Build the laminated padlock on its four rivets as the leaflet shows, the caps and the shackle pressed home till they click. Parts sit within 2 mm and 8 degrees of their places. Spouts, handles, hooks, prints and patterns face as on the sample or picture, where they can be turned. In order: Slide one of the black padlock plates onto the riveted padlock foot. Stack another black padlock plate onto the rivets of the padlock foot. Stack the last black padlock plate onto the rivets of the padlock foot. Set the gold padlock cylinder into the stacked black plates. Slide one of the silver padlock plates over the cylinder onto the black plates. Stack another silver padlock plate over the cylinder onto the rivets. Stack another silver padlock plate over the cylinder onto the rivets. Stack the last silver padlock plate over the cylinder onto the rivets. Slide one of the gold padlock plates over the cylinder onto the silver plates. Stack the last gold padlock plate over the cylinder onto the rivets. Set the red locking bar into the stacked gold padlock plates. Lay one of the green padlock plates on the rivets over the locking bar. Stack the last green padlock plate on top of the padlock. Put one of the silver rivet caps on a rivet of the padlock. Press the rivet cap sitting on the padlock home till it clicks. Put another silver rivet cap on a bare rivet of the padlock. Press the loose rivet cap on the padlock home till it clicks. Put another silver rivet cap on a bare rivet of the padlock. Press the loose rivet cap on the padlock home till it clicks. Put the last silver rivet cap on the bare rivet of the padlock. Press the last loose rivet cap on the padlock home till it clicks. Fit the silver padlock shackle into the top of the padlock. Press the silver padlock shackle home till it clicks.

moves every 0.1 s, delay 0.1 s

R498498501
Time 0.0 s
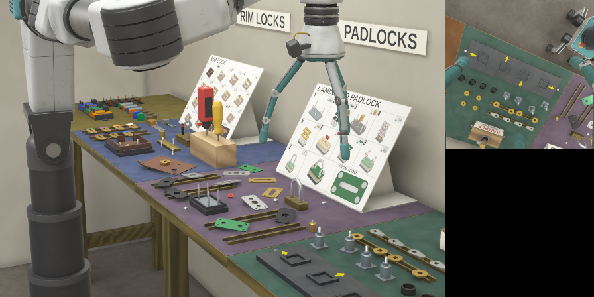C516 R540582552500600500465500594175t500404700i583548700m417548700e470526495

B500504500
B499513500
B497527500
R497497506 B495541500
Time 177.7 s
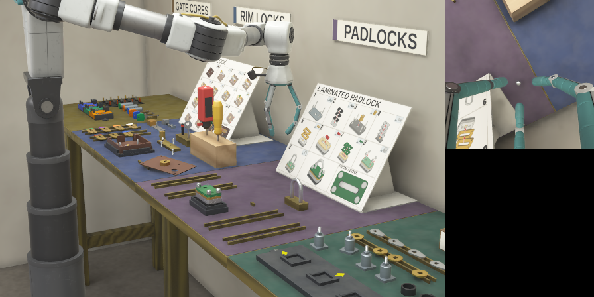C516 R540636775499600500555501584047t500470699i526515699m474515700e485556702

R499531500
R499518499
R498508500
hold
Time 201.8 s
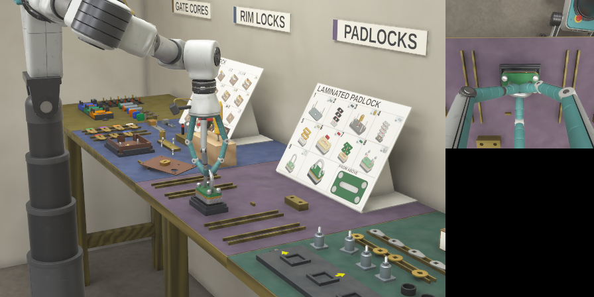C516 R487634677501600500506500600004t500494698i505502698m487507700e438532605

hold
Rt500506498i493497497m514492495
Rt500498499i501502499m506497497
Rt500489501i510507501m497501499
Rt500486501i513509502m494503499
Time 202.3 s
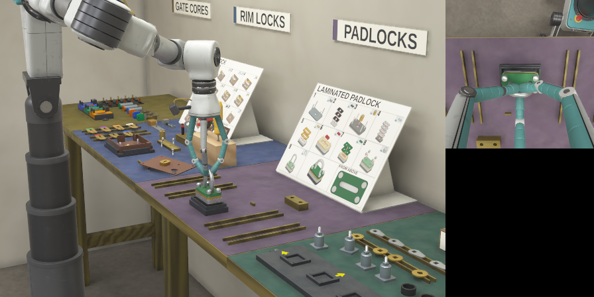C516 R487634677501600500507500600007t500492698i506502697m487507699e438532605

Rt500488501i512509502m494504500
R498499501t500495501i505503501m496502501
Rt500500501m499501501
Rt500501500
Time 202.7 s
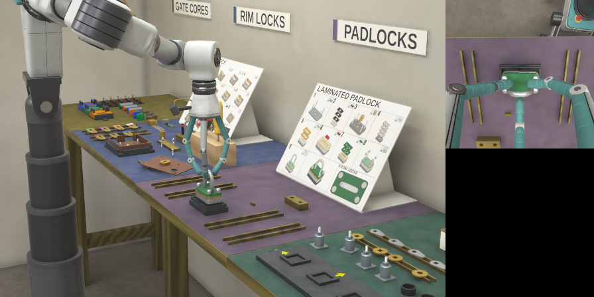C516 R487635677501600500506500600031t500478700i519511699m481511700e438533606

R499497500i499500500m501500500
R499492500
R499487501
R498484501
R498486501t500504500i496497500m505497500
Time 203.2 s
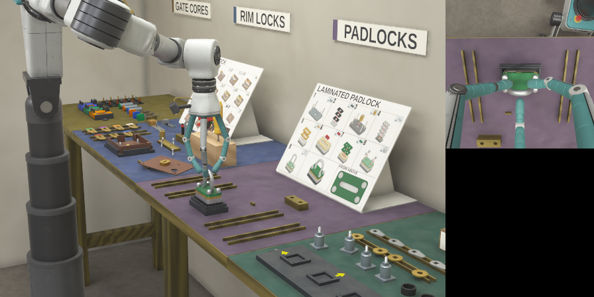C516 R488633677501600500506500600029t500479699i518511699m482511700e438532605

R499491501
R500496502t500504500i496497500m505497500
R501499502t500504500i496498500m505497500
R501499503t500504500i496498500m505497500
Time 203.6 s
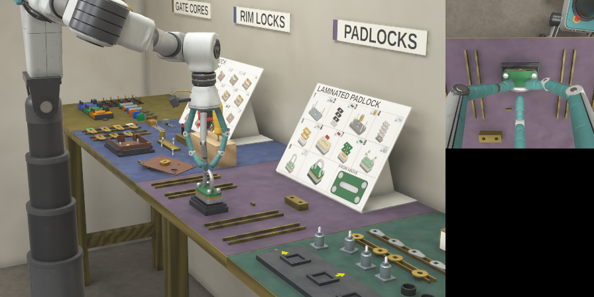C516 R488630677501600500506500600019t500483699i514508699m487508700e437531605

Rt500504500i496498500m505497500
R500500502t500504500i496498500m505497500
R499501501500500501500t500504500i496498500m505497500
R499503501t500504500i496498500m505497500
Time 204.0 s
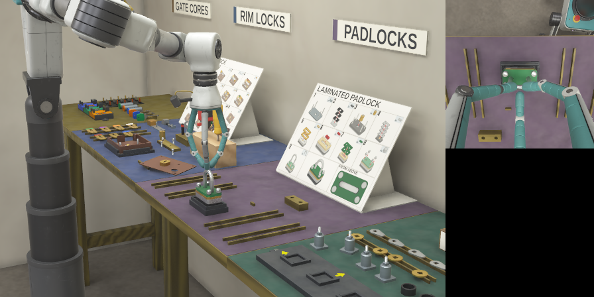C516 R488630678501600500506500600005t500490699i508505699m494504700e438532605

R499505501t500504500i496498500
R499507501t500504500i496497500
R498508501t500505500i495497500m502499499
R498509500t500503499i495498499m506497498
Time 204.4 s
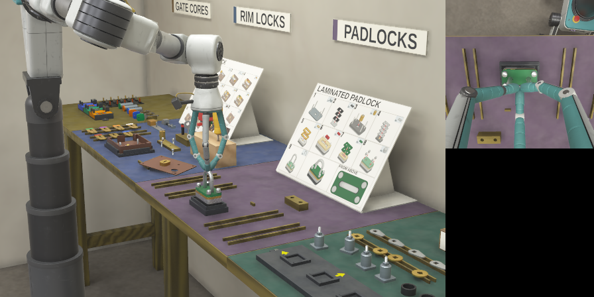C516 R489631678500600500506500600000t500493700i506503700m496502700e439532606

R498511500t500507497i490495496m511494495
R498512500
R498512500
R498510500m511494496
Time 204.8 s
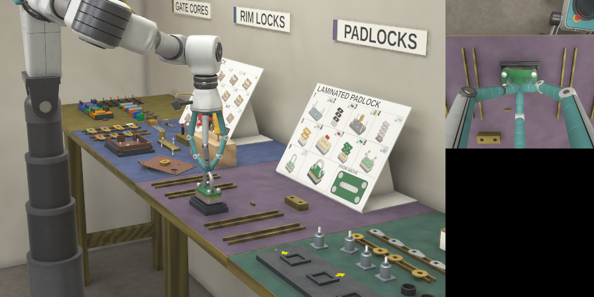C516 R488632678501600500506500600000t500493699i506503699m496502700e439532606

R498506500
R498502500t500506498i491495497m510495496
R498497500t500502499i497498499m503498498
R498495500t500497500i502502500m496502499
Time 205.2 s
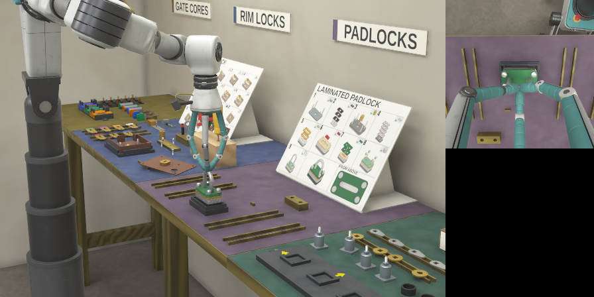C516 R488631678500600500506500600000t500493699i506503699m496502700e438532606

R498495500t500494501i505503501m494504500
hold
hold
hold
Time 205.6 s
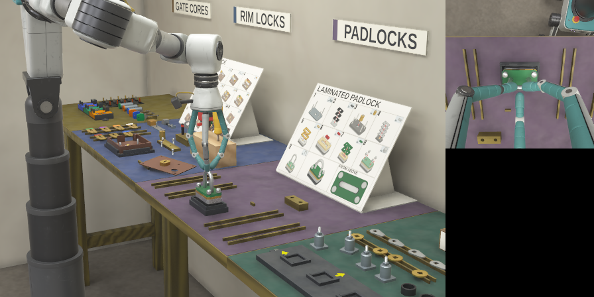C516 R488631678500600500506500600010t500488700i510506700m490506699e438532606

R499488501t500498500i502501500m498501500
R499478501t500492500i507504500m493504500
R499466501t500487500i511506500m489506500
R498461501t500487500i512507500m487507500
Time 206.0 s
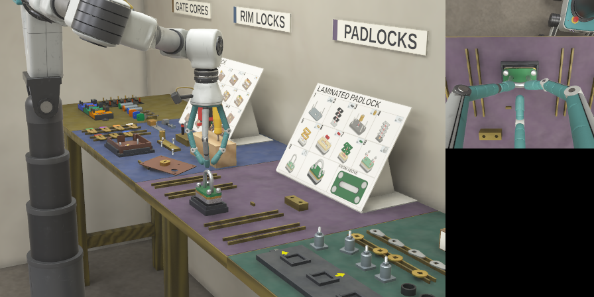C516 R488625678500600500506500600028t500479700i517510700m483510700e437530605

R498462501t500492500
R498468501m496502500
R499480501
R499490501
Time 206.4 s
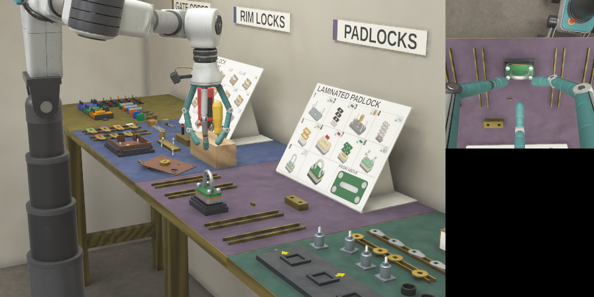C516 R488614678500600500506500600045t500471700i525514700m475515700e436528604

hold
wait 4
R499500500
hold
hold
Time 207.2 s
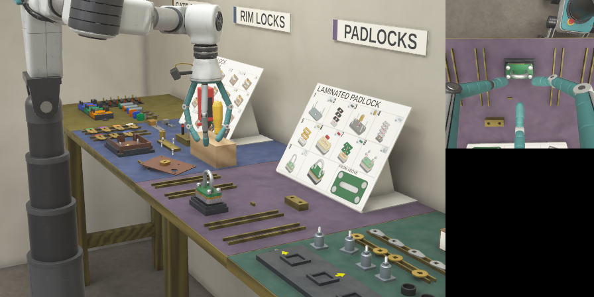C516 R488613678500600500506500600045t500471700i525514700m475515700e436528604

hold
hold
hold
hold
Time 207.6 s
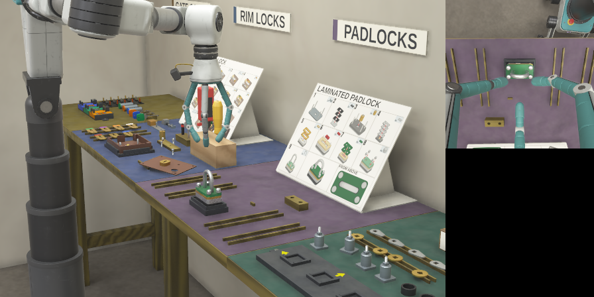C516 R488613678500600500506500600045t500471700i525514700m475515700e436528604

hold
hold
hold
hold
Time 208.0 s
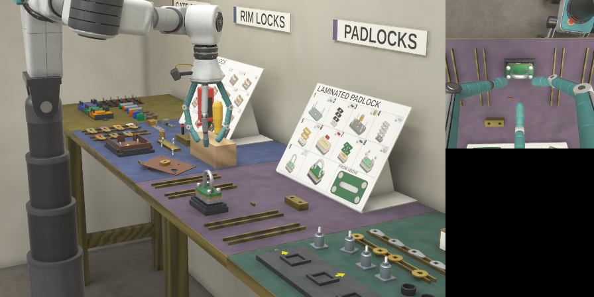C516 R488613678500600500506500600045t500471700i525514700m475515700e436528604

done
